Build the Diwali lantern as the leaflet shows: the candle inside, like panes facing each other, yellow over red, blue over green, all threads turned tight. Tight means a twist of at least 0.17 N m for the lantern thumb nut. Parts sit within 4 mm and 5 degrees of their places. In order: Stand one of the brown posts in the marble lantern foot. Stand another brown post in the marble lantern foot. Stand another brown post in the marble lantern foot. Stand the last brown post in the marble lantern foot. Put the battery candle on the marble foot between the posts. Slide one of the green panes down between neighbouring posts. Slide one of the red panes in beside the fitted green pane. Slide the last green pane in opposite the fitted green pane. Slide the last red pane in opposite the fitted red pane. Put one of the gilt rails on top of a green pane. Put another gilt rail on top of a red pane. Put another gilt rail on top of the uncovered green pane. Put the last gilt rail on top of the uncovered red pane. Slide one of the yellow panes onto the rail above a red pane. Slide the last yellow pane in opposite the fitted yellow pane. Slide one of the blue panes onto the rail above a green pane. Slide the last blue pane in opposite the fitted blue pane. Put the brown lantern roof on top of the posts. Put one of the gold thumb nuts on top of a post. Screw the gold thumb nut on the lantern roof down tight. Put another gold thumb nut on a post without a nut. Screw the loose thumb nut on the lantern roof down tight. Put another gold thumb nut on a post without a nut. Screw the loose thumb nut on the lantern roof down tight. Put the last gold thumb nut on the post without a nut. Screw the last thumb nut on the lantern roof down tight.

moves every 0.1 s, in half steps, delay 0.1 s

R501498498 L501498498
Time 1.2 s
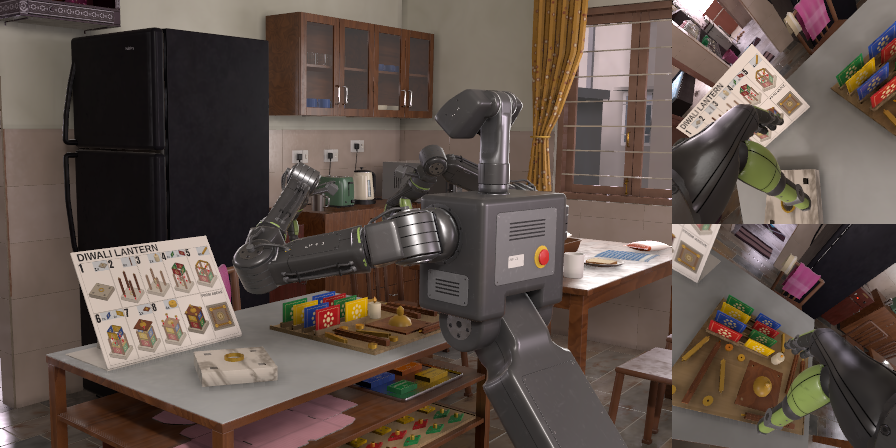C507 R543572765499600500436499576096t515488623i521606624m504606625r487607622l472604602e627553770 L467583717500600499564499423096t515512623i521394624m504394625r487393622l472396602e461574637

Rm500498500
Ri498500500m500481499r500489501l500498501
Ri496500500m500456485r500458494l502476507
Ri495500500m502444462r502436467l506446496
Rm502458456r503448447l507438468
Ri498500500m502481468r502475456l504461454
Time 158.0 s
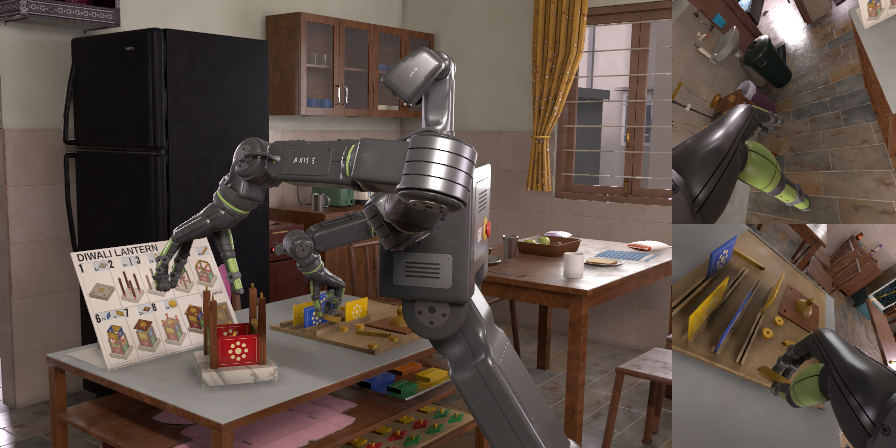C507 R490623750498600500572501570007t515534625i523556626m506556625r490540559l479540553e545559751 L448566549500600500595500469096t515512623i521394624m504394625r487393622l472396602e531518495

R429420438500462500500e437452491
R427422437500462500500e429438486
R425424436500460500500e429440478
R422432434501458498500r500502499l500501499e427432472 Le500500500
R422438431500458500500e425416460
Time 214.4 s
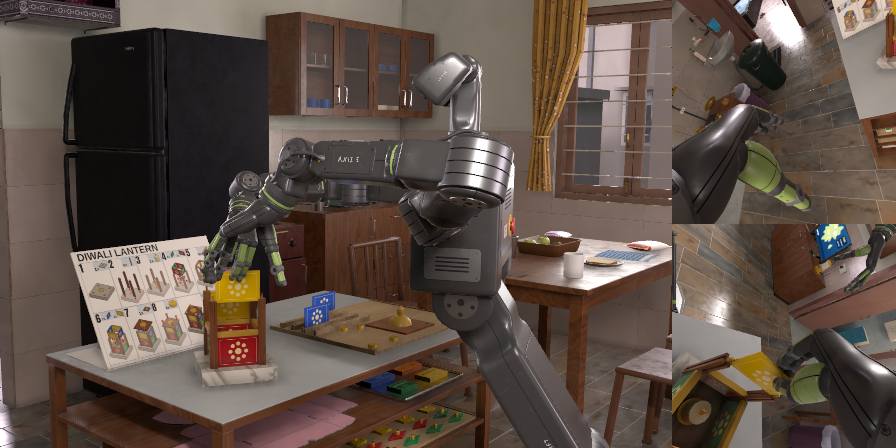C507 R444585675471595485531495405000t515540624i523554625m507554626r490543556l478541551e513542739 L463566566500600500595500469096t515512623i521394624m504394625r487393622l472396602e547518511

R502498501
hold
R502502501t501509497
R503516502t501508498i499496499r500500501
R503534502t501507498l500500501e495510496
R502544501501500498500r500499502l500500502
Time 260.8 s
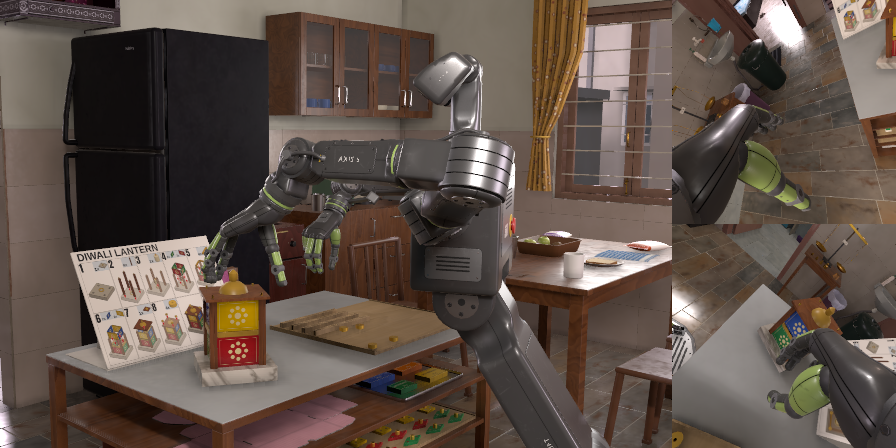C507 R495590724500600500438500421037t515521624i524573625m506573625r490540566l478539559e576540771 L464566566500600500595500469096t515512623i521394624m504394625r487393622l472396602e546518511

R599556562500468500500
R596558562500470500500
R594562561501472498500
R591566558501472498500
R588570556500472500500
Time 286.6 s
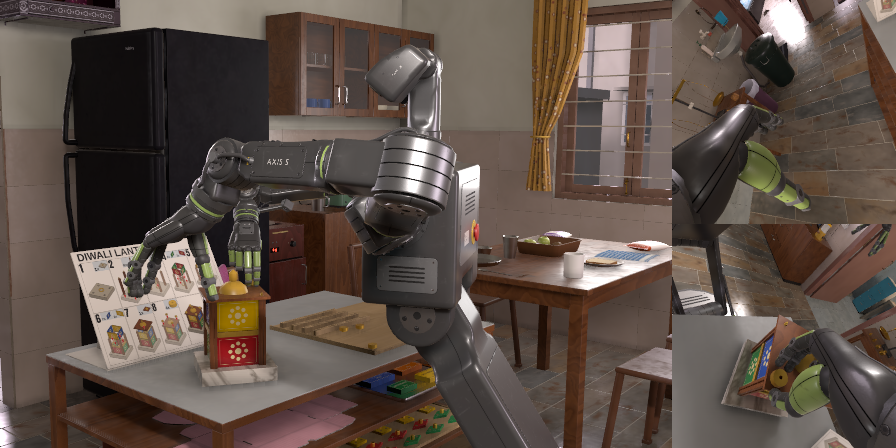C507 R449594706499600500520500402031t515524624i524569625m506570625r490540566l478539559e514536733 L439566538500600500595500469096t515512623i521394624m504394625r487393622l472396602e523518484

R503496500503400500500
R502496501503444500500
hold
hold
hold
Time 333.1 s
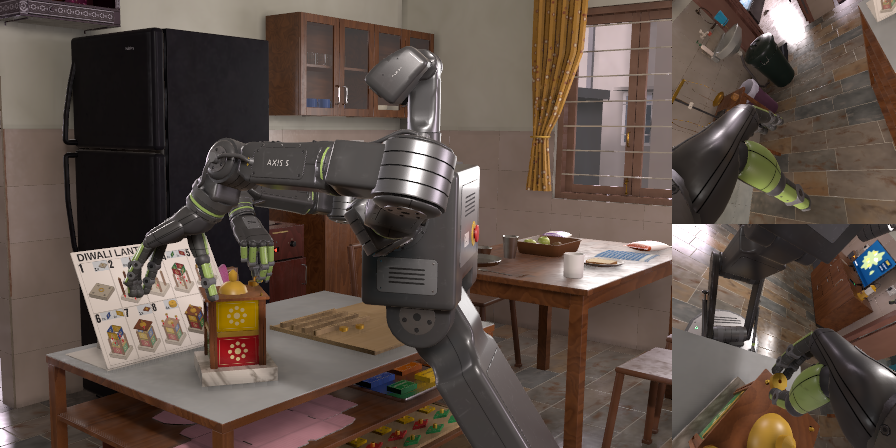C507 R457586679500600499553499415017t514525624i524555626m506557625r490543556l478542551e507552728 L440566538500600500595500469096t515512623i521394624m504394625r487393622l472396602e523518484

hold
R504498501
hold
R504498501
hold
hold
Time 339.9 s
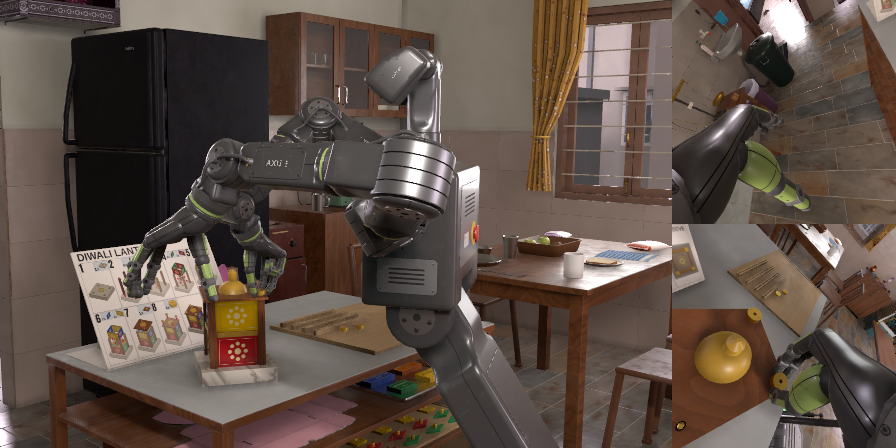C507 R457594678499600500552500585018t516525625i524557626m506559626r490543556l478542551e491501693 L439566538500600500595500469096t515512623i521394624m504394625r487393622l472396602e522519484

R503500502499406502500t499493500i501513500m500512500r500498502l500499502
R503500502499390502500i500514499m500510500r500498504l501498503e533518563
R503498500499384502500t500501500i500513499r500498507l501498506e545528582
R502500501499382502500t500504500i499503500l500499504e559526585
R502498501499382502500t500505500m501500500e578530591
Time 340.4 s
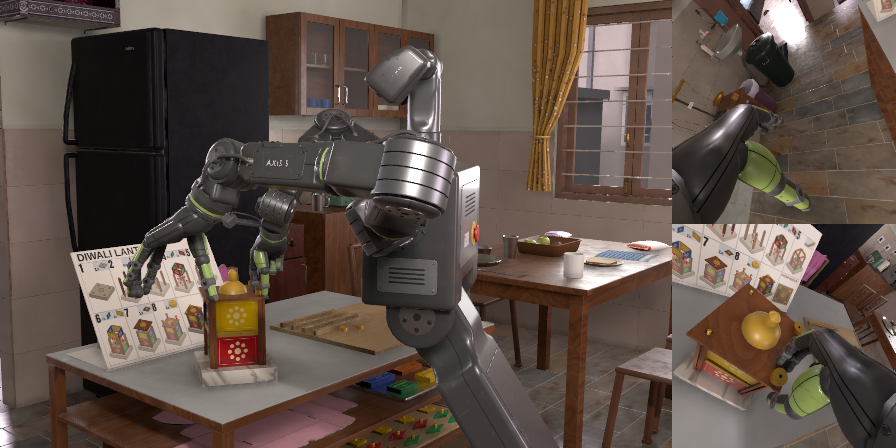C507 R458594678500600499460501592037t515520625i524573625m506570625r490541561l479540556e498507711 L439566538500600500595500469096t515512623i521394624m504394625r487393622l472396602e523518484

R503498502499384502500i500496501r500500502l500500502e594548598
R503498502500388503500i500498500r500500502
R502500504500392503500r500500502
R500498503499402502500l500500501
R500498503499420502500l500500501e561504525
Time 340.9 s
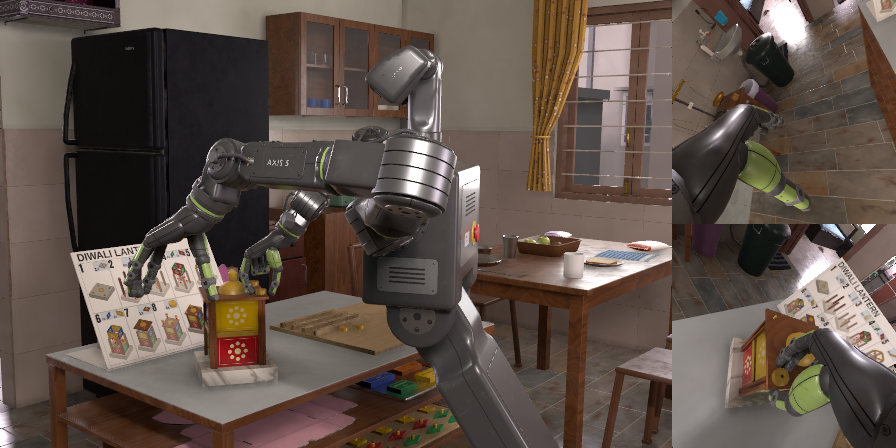C507 R458594679499600500401499511031t515524625i524570625m507570625r490541565l478540558e522516733 L440566538500600500595500469096t515512623i521394624m504394625r487393622l472396602e522518483

R500498503500434500500r500499501
R500500503498440499500
R500498503497442500500
R499498504499446502500e508512506
R498498503502448501500e505544516
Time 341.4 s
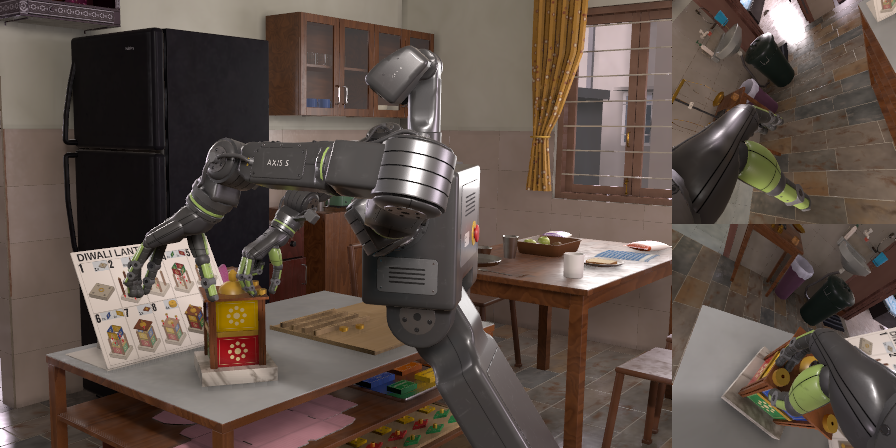C507 R457594679499600500412499452031t515524625i524570625m507570625r490540566l478540559e532514736 L440566538500600500595500469096t515512623i521394624m504394625r487393622l472396602e522518483

R500500503500448500500e503556517
R502500501500448500500e499558514
R503498500500436500500e487568511
R501498498500420500500e470572503
R500500500500410500500
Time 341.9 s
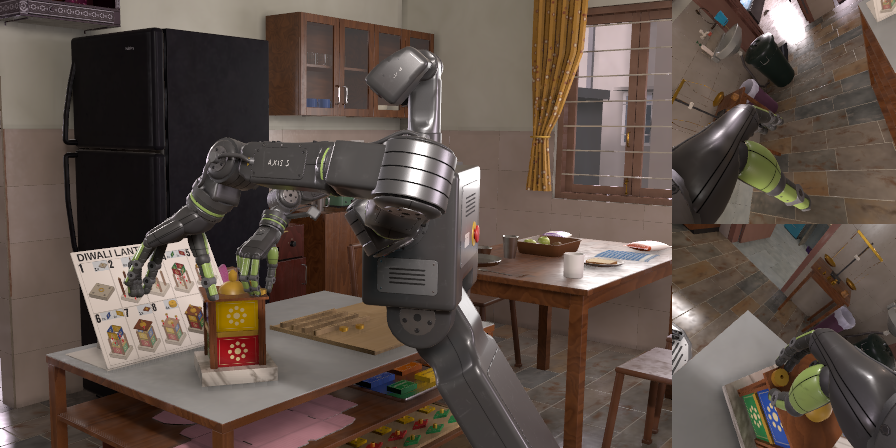C507 R457593679499600500450500413031t515524625i524570625m507570625r490540566l478540559e531528739 L440566538500600500595500469096t515512623i521394624m504394625r487393622l472396602e522519483

R500500500500398500500
R500498500500388500500
R501500498500382500500
R501498498500380500500e408502443
R501498498500380500500e411486436
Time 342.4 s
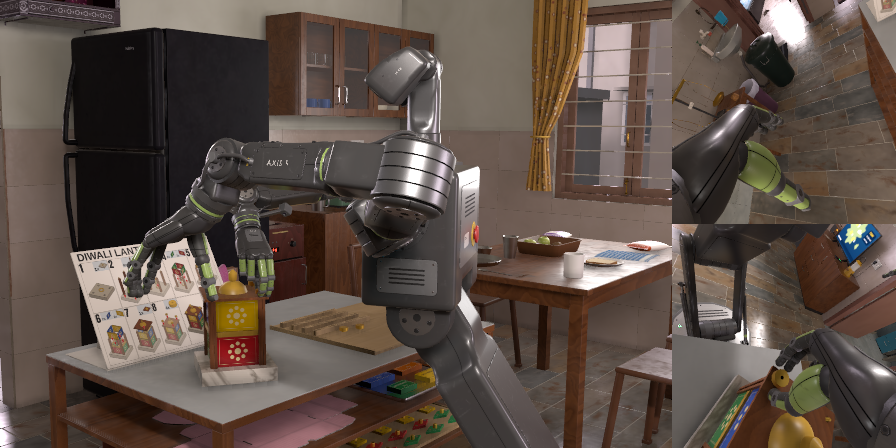C507 R457594679499600499547500411031t515524625i524570625m507570625r490540566l478540559e512538732 L439566538500600500595500469096t515512623i521394624m504394625r487393622l472396602e522519483

R502498501502392501500
R503498502504436501500
R502498504504478501500
hold
hold
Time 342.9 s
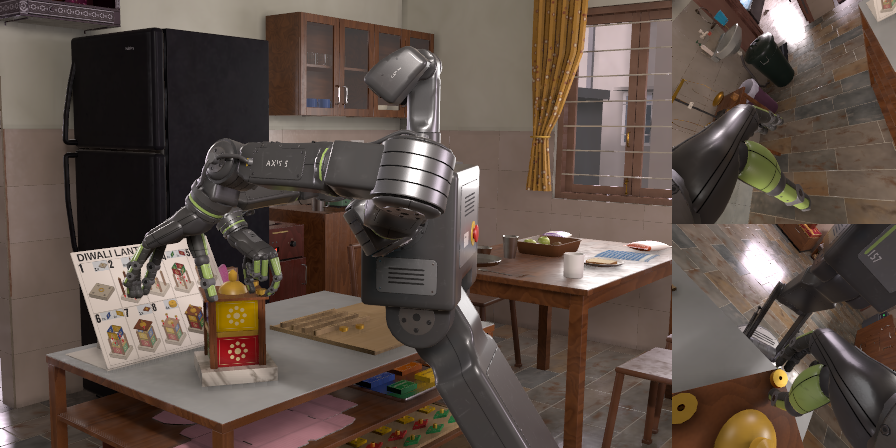C507 R457594679499600499590500456031t515524625i524570625m507570625r490540566l478540559e498537721 L439566538500600500595500469096t515512623i521394624m504394625r487393622l472396602e523518484

hold
R501498498500502500500t500502500i500499500m500498500
R500498500500506500500t500506500i500495500m500495500e500494500
R502498501500514500500m500495500e508492506
R503498502500522500500t500505500i500495500m500494500
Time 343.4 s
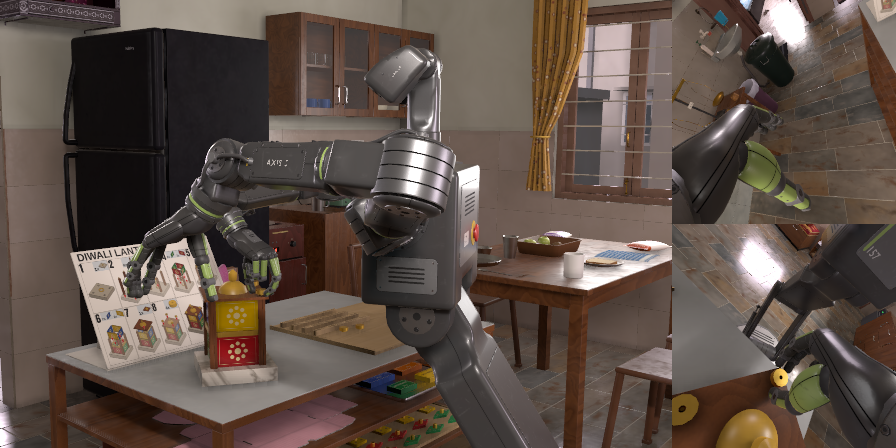C507 R457594679499600500588500452025t515527625i524567625m507567626r490540566l478540559e498536721 L439566538500600500595500469096t515512623i521394624m504394625r487393622l472396602e523518483

R503500502500532500500t500505500i500495500m500494500
R502496501499558502500t500502499i500499499m500499499
R502498504499582502500t501508497i499497499m499497498r500501498l501500499e553502543
R502498504500600500500t502514495i499495498m499495497r500500497l501500497
R503498502500612500500t502515496i499493498m499494498e586490552
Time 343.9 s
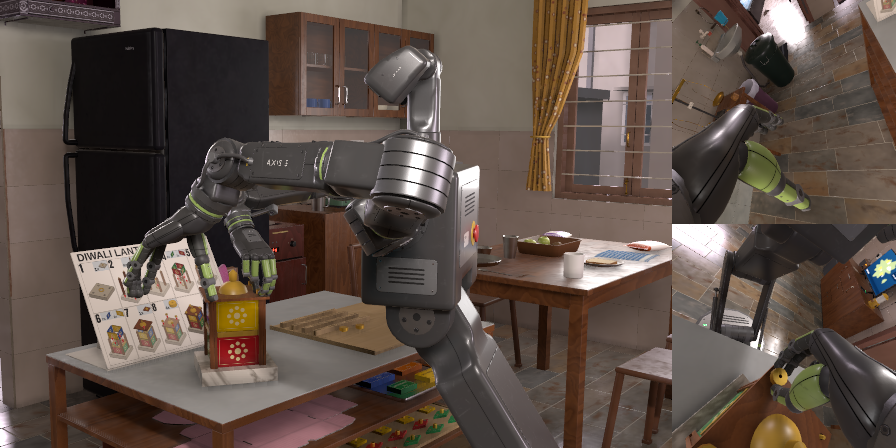C507 R457594679499600500552500415017t514531624i524565625m506563625r490540565l479540559e506537728 L439566538500600500595500469096t515512623i521394624m504394625r487393622l472396602e523518484

R503498502499616502500i499491498m500494498r500500497
R504496501499614502500r500500497l500500498
R504496501499600502500t503513496r500500497l500500498e574482527
R503498500499586502500r500500497l500501498e552466513
R501498498499578502500
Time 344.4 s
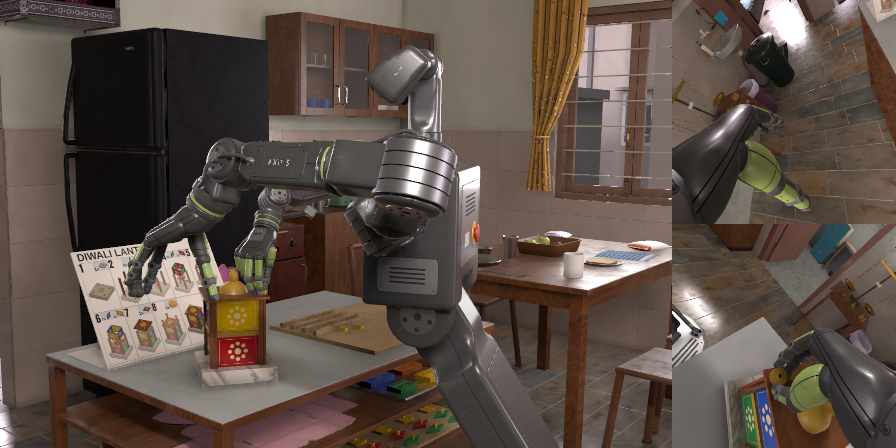C507 R457594680500600500456500410015t514532624i524563625m506561624r490540561l479540555e528533739 L440566538500600500595500469096t515512623i521394624m504394625r487393622l472396602e523518484

R501498498499570502500r500501497l500501498
R503498500500566500500
R504498498500564500500e510502503
R504498498500566500500t504513496r499501498l500501498e504530505
R503498500500572500500e490536503
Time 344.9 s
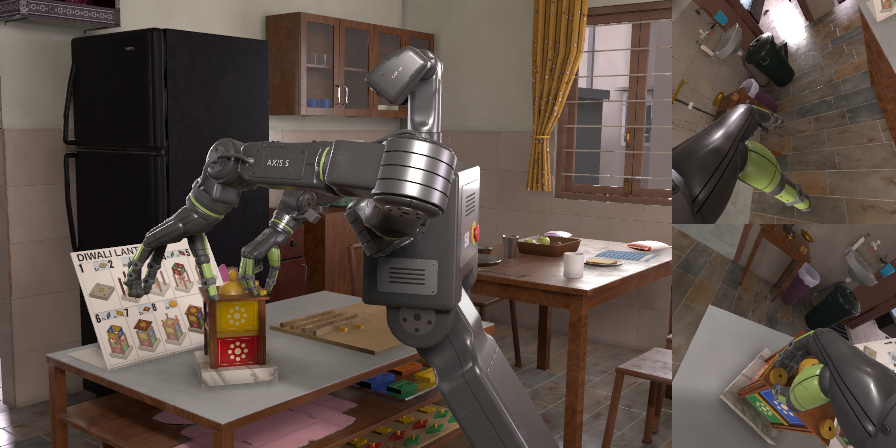C507 R457594679499600499411499455015t514532624i524563625m506561624r490541558l478541552e535528740 L440566538500600500595500469096t515512623i521394624m504394625r487393622l472396602e522519484

R500498500500578500500
R500498500502586501500i498492497r500502499
R500498500503596500500
R500498500501606498500e401492460
R500498500501612498500
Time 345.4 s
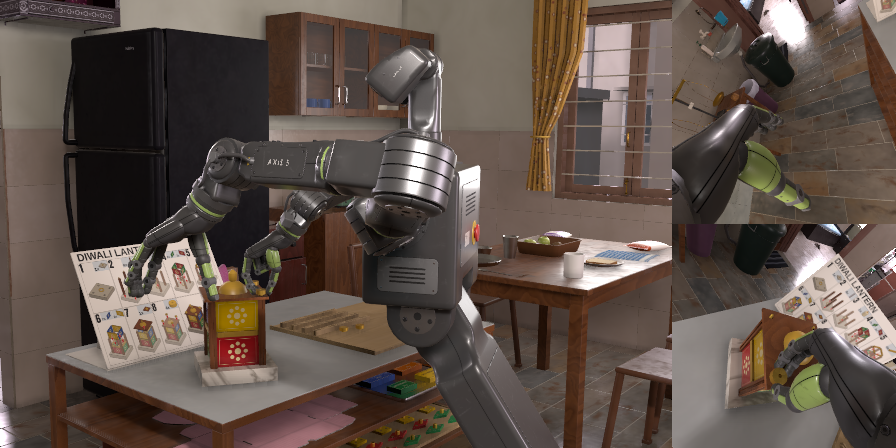C507 R458594679499600499405500532016t514532624i524564625m506561624r490543556l478542551e525533738 L440566538500600500595500469096t515512623i521394624m504394625r487393622l472396602e522518484

R500498500501616498500e389494432
R501498498501618498500e397466421
R503498500502616497500e412430409
R503498502502618497500e432418409
R503496502502610497500e452440423
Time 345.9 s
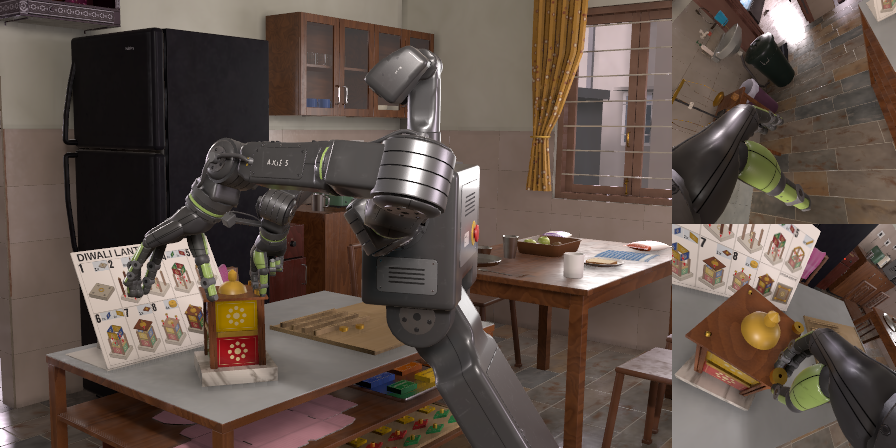C507 R457594679498600498483501599015t515532624i524564625m506561624r490543556l478542551e499525720 L439566538500600500595500469096t515512623i521394624m504394625r487393622l472396602e522518484

R502496501501582498500e470464446
R503498500501558498500e482468460
R504498501500548497500t504513496m500496499e487434436
R504498501500546497500t504509497i499494498m500498499e490412411
R500496500500540500500t504510497i499493498m500497499e494428416
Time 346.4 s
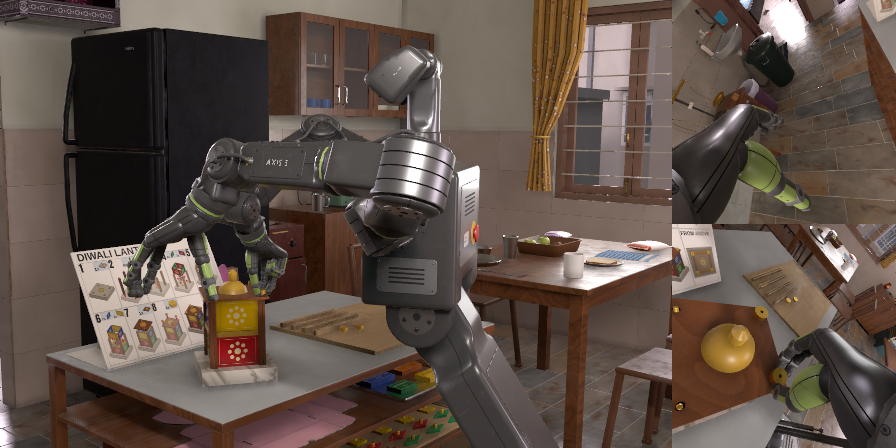C507 R458594679499600499548501588016t515532624i524564625m506561624r490543556l478542551e491510703 L439566538500600500595500469096t515512623i521394624m504394625r487393622l472396602e522518483

R500496500500524500500t503509497i499494498m500498499
R500496503500508500500t502509498e501490486
hold
hold
R504498501
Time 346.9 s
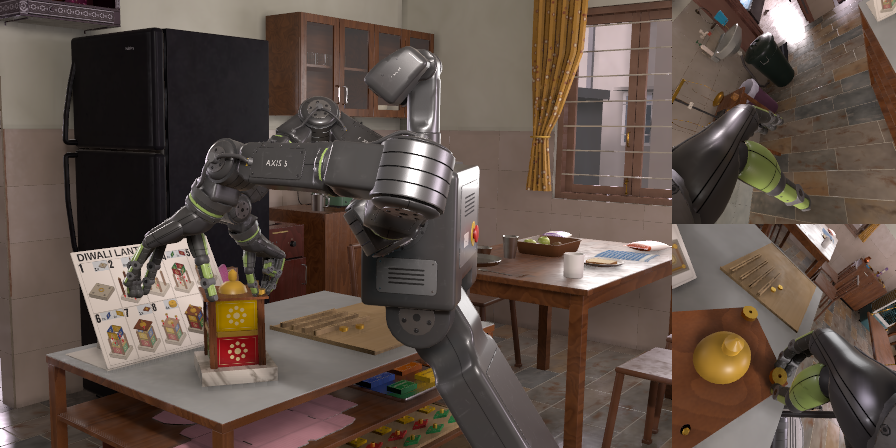C507 R457594678499600500561501580016t516531624i524564625m506561624r490543556l478542551e490500692 L439566538500600500595500469096t515512623i521394624m504394625r487393622l472396602e522519483

Ri499494499
R503498500500492500500t501504499i499497500m500499500
R504498501500482500500t500499500i500500499m500501500e503506517
R504498501500458500500t500497500i500502499m500502500e507522542
R503500502500430500500t500496500i500504500m500505500e513528557
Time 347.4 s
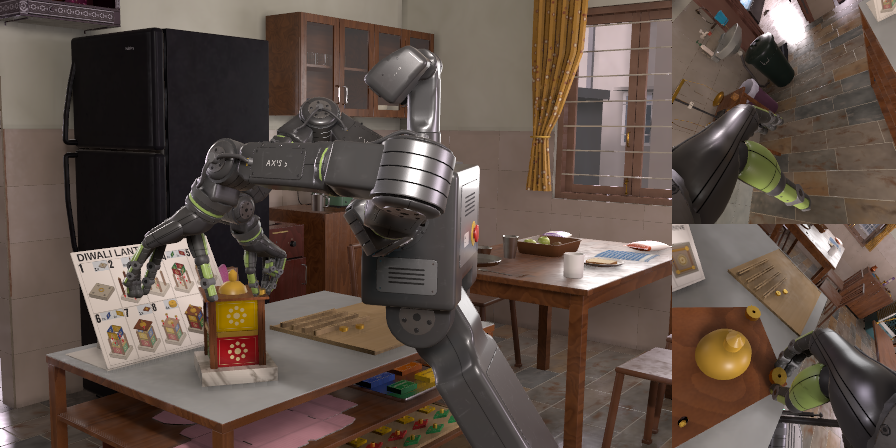C507 R458594678499600500552500585018t516530624i524565625m506562625r490543556l478542551e491501694 L439566538500600500595500469096t515512623i521394624m504394625r487393622l472396602e522518483

R502498504499406502500t500494500i500506500m500507500r500498502l500499502
R504498501499390502500r500499504l500499503e535516565
R503498500500384500500t499497500i500501500r500497505l501498506e546526580
R502500501500384500500m500502501r500499506l500499504e558528584
R502500501499382502500l500500503e576530590
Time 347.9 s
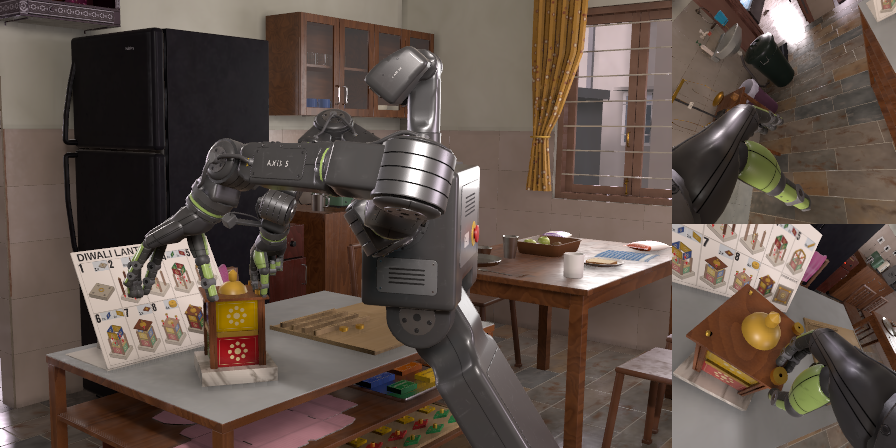C507 R457594679500600499460501592031t515524624i524571625m506569624r490540560l478540555e499507711 L440566538500600500595500469096t515512623i521394624m504394625r487393622l472396602e523519484

R503500502499382502500r500500504l500500502e596546599
R503500502499386502500r500500502
R503498502499394502500r500500502
R502496501499404502500l501500501
R500498503499420502500r500500501e560504523
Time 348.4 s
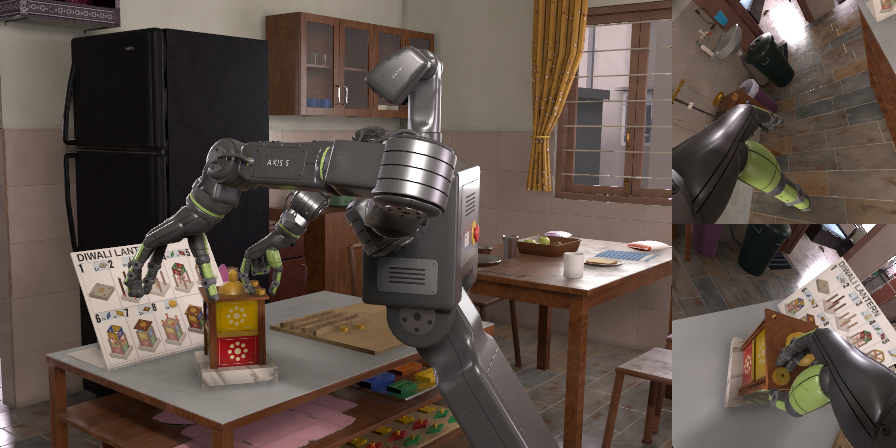C507 R458594679500600500401500511031t515524624i524570625m506570625r490540565l478540558e522516733 L440566538500600500595500469096t515512623i521394624m504394625r487393622l472396602e522518483

R499500502499434502500r500500501
R499500502498440499500l500499501
R499498504498442499500
R498498503499446502500e508510506
R499498502499448502500e508542516
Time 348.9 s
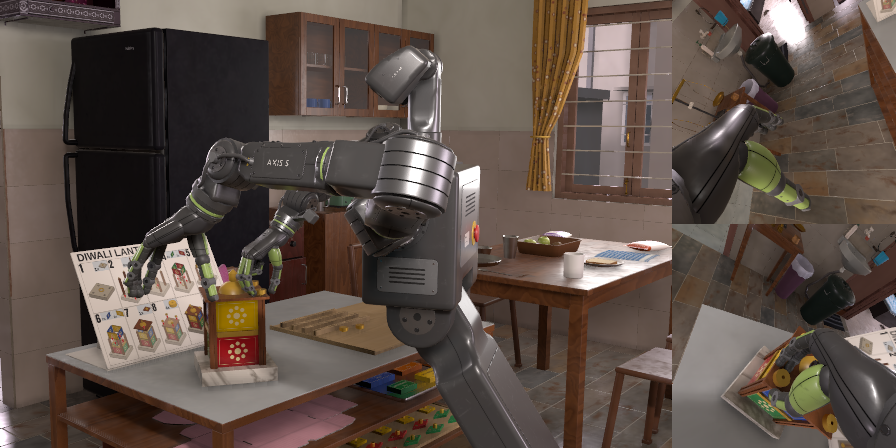C507 R457594679500600500412500452031t515524624i524570625m506570625r490540566l479539559e531514735 L440566538500600500595500469096t515512623i521394624m504394625r487393622l472396602e522518483

R502500501500448500500e503562520
R502498501500446500500e497562515
R502498501500436500500e484566508
R502500501500422500500e472570502
R502500501499410502500
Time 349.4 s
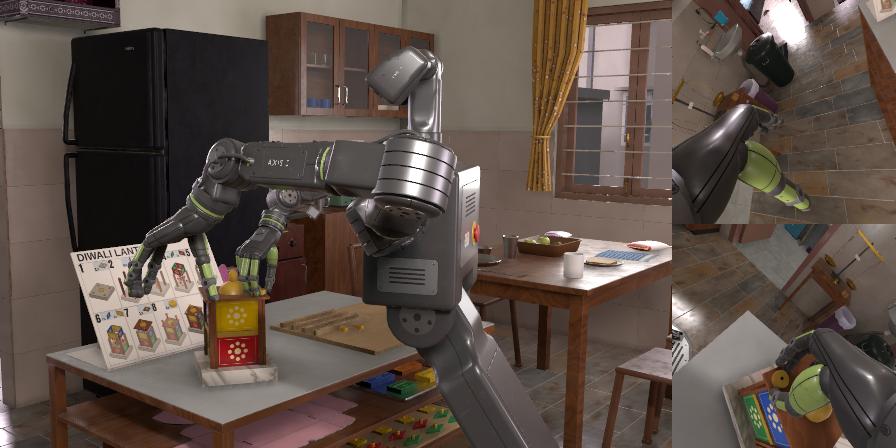C507 R457594679500600500450500413031t515524624i524570625m506570625r490540566l479539559e531529739 L440566538500600500595500469096t515512623i521394624m504394625r487393622l472396602e523519484

R500500500499398502500
R498498499500386500500
R501498498500382500500
R501498498502382501500e409498444
R501500498502380501500e411484436
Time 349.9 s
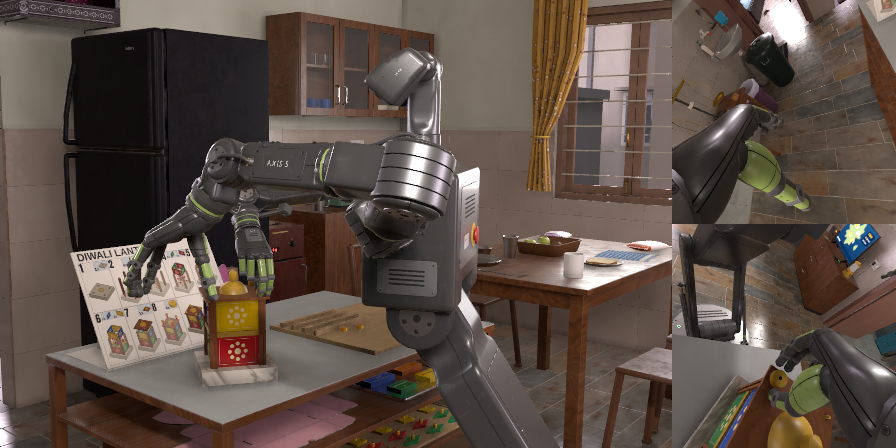C507 R457594679499600499546499411031t515524624i524570625m506570625r490540566l479539559e512538732 L439566538500600500595500469096t515512623i521394624m504394625r487393622l472396602e522519483

R502498501503392500500
R503500502503436500500
hold
R502498504503496502500
R502498504
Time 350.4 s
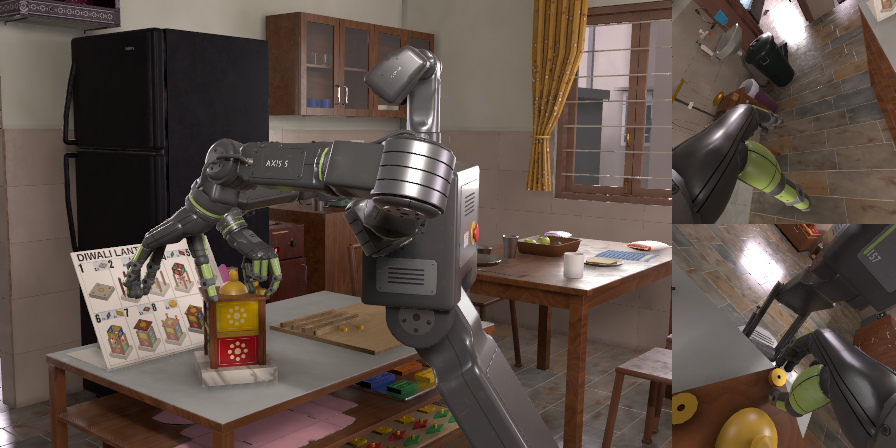C507 R457594679499600499589500455031t515524624i524570625m506570625r490540566l479539559e498537721 L439566538500600500595500469096t515512623i521394624m504394625r487393622l472396602e523518484

hold
hold
R503498500500502500500t500501500m500499500
R503498502500506500500t500505500i500491500m500495500
R504498505500514500500e508492506
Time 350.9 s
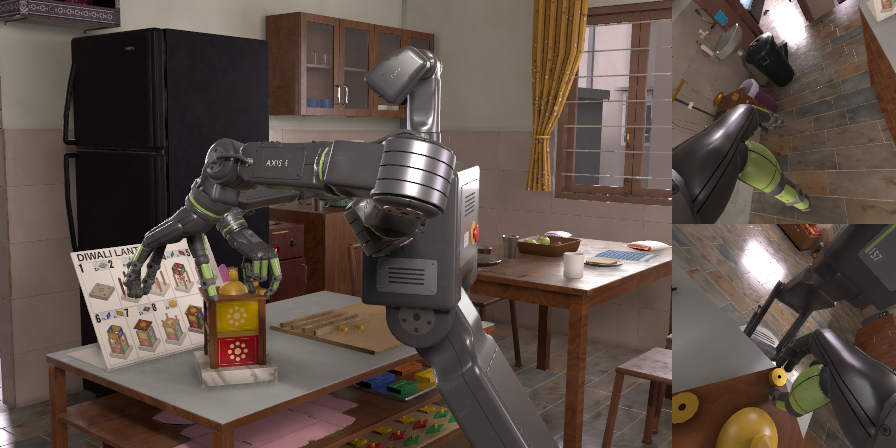C507 R457594679499600500589501454030t515524624i524569625m506569625r490540566l479539559e498537721 L439566538500600500595500469096t515512623i521394624m504394625r487393622l472396602e523518484

R502498504500522500500t500504500i500496500m500495500 Le500500500
R503498502500532500500t500504500m500495500
R502498501500558500500t501503499i499498499m500498499
R503502502500582500500t501509498i499494499m500497498r500500498l500501498
R503498502499600502500t502513496i499491498m500496497r500500497l501500497
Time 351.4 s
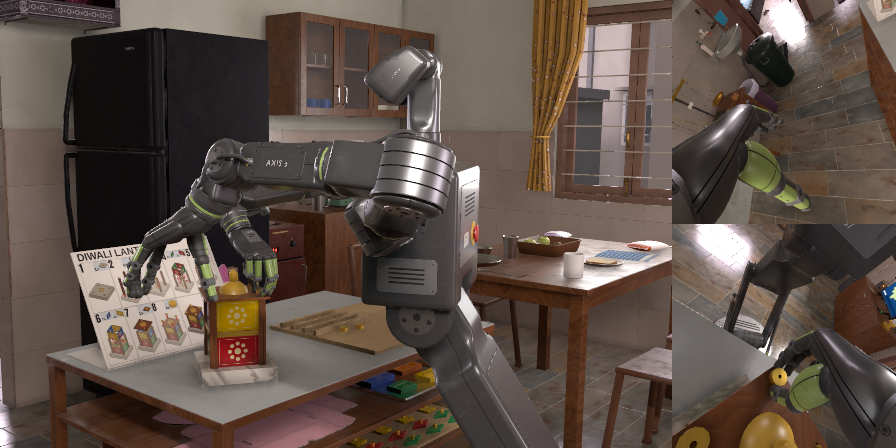C507 R457594679500600500566501425019t515529624i524564625m506563625r490540566l479539559e502536725 L439566538500600500595500469096t515512623i521394624m504394625r487393622l472396602e523518484

R503498502499612502500t502514496m500495498l501501497e587496553
R503498502499616502500t503514496i499491498m500495499r500500497l501501498
R503498502499614502500r500500497l501500498e592482540
R504498501499600502500i498491497l500500498
R503498500499586502500r500500497l500500498e554472514
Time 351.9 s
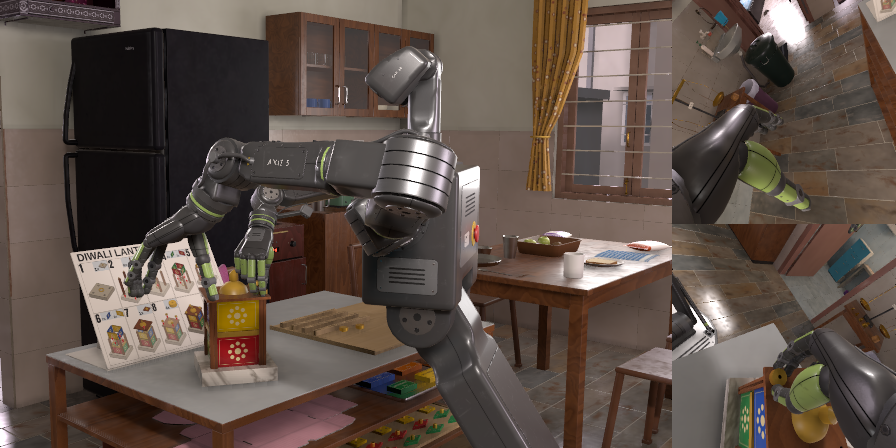C507 R457594680500600500470500404016t514530624i524562626m506561624r490540562l479540555e524534738 L440566538500600500595500469096t515512623i521394624m504394625r487393622l472396602e523518484

R503498500499578502500
R503498500499572502500t504515496r500501497l500501498
R504498498500566500500
R504498498500564500500e509500501
R504498498500566500500t505514496r500501498l500501498e502530504
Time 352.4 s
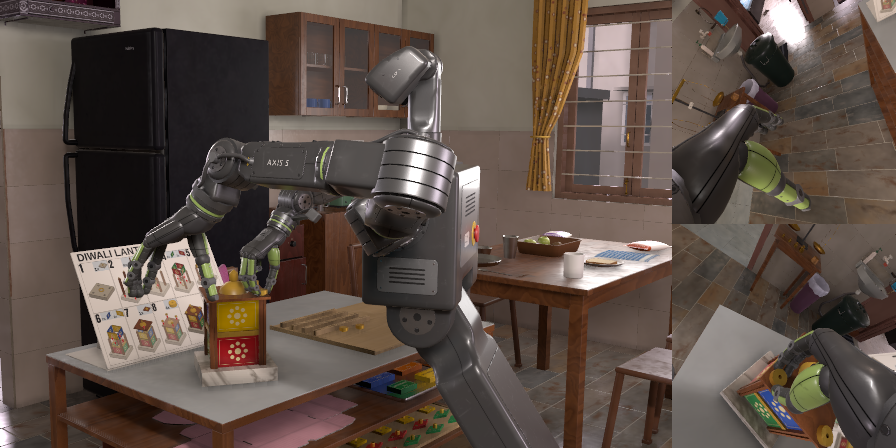C507 R457594680500600499416499445016t513530624i524562625m506561625r490541558l479541553e535528740 L440566538500600500595500469096t515512623i521394624m504394625r487393622l472396602e522518484

R504498498502574501500e486536499
R501498498502580501500
R501498498502586501500r499501499
R501498498501596498500
R500498497501606498500e398492461
